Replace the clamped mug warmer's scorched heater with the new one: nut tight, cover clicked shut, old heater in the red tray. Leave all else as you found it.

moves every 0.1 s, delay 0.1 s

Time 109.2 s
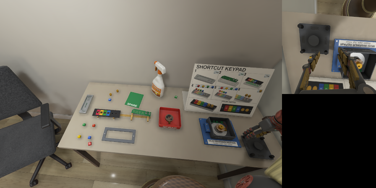C550 R677693328499600501400499501064e606560281

R534512479500508499500
R522522486500507499500
R509525493
R501521498
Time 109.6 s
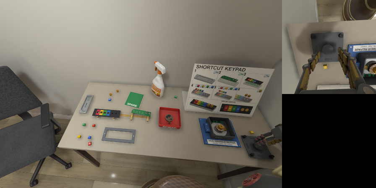C549 R689698321499600501401499511064e616566279

R498512500500501498500
R498503499
hold
hold
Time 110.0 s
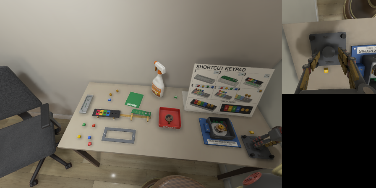C550 R690705320500600501401500513064e618569279

R499507500500499500500
R499516501500499500472
R499517501
R500511500500500500500
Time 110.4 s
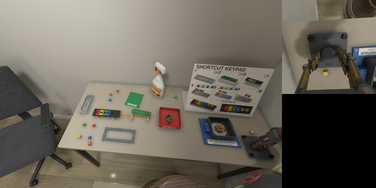C549 R690709321500600500401500512064e620571280

R499504499
hold
hold
hold
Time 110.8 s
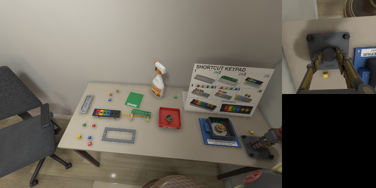C550 R690712320500600500401500512048e621573281

hold
hold
R498485499
R497470500
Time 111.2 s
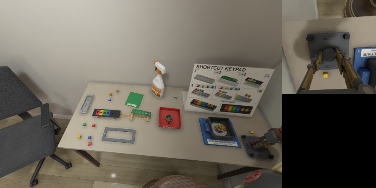C550 R690711320500600500401500512046e621573281

R489455505
R478451511
R464460520
R452475527
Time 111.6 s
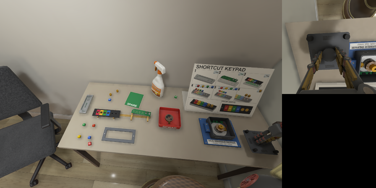C549 R684693324501600501401501512046e613564279

R446490532
R444496533
R443499533
R444499532
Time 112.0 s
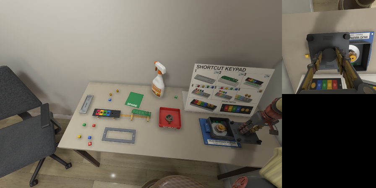C550 R666690336501600500401501512046e600557282

R448500529
R456503525
R471510516
R485515507
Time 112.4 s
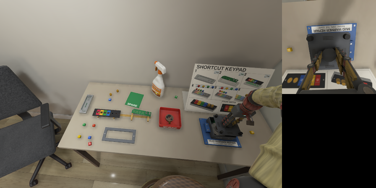C550 R643691350501600500401501512046e591554287

R495511502
hold
R499498499
hold
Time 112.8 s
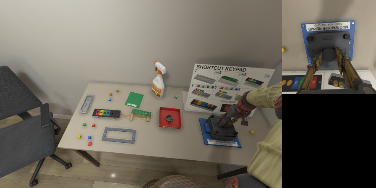C550 R641695351500600500401500512046e590556290

R498499499
R499501499
R499504498500500500514
R499504498
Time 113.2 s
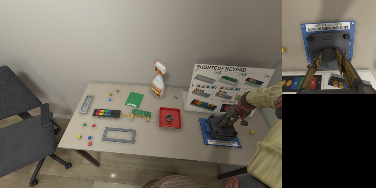C550 R641695351500600500401500512046e591556290

R499502499
R499501500
R499501500
R498503499
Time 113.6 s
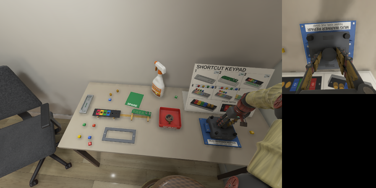C550 R641697351500600500401500512052e591557291

R498506497
R497507497
R497509496
hold
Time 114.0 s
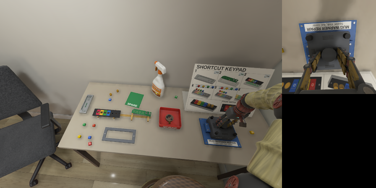C549 R641698351500600501401500512061e592558291

R497509496499500500497
R497509496499500500508
hold
hold
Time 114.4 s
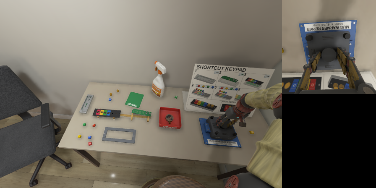C549 R641698352500600501401500512061e592558292

hold
hold
R497509496
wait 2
R498498497
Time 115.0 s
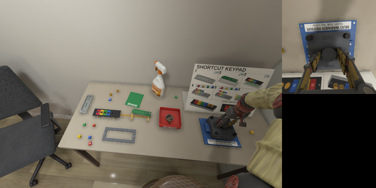C549 R641698352500600500401500512060e592558292

R499486498500500500520
R499466499
R499450499
R498453498
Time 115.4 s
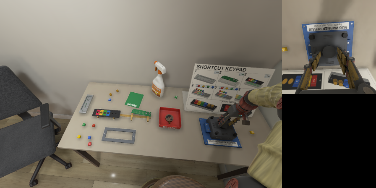C550 R641690351500600500401500512061e589555288

R498467498
R499484499
R500494500
hold
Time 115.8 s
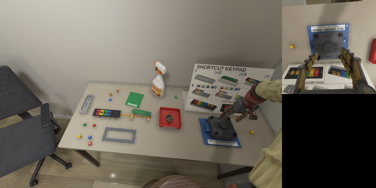C550 R641678351500600500401500512080e586549284

hold
hold
hold
hold
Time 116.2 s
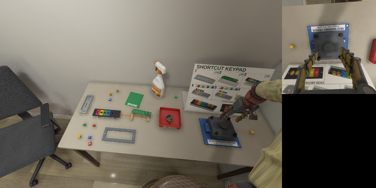C550 R641678351500600500401500512080e585549283

hold
hold
hold
hold
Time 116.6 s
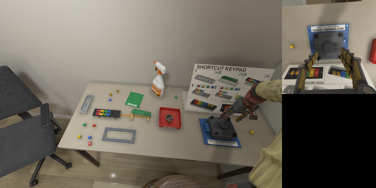C550 R641678351500600500401500512080e586549283

hold
hold
hold
hold
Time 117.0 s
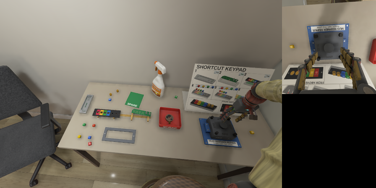C550 R641678351500600500401500512080e586549283

done
